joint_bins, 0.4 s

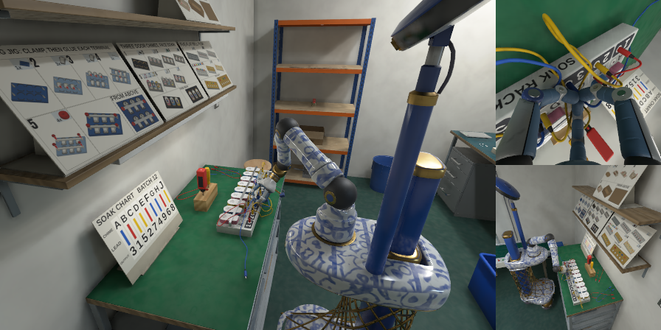R joints 41 58 -24 98 71 73 -157, 427 -276 69, 49 53 -69, 47 51 72, 1, tips 0 -8 130, 9 3 133, -8 3 134. Torso joints 589. Base. Camera 169 837 837, 23 -87 -43, -97 -26 0

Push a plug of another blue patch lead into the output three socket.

128 128 128 128 128 128 128 0 128 126 129 131 130 130 124 130 130 128 128 128 128
